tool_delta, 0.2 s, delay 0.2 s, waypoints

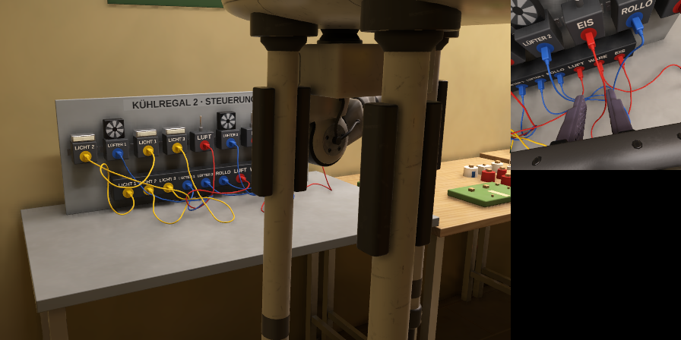R 56 264 1597, -25 77 59, 92 0 39, 28. Base. Camera 508, 0 24 97, 100 0 0

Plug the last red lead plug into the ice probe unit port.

R427456465484499520500 B500500500
